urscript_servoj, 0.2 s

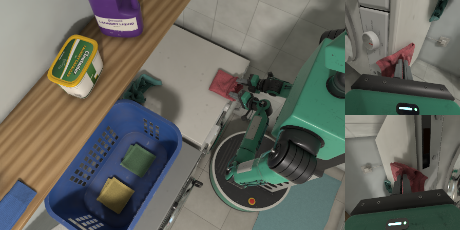R joints -42 0 -3 119 -16 -16 -76, 352 -236 36, 87 -2 -49, -49 0 -87, 4. L joints 11 6 -87 94 -50 -76 -1, 353 -140 36, 86 -19 -47, 47 -1 88, 4. Torso joints 841. Base. Camera 293 577 1403, 19 -31 -93, -87 -49 -2
servoj([-0.7403, 0.0062, -0.0558, 2.0753, -0.2734, -0.2794, -1.3188]) # right
rq_move(245) # right
servoj([0.1987, 0.0976, -1.5244, 1.6426, -0.8709, -1.3238, -0.0154]) # left
rq_move(247) # left
set_torso([0.841])
set_base([0.000, 0.000, 0.0000])

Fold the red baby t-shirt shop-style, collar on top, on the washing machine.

servoj([-0.7526, -0.0084, -0.0471, 2.0541, -0.2829, -0.2295, -1.3158]) # right
rq_move(255) # right
servoj([0.1896, 0.0987, -1.5391, 1.6220, -0.9050, -1.3193, 0.0076]) # left
rq_move(255) # left
set_base([0.000, 0.000, -0.0001])
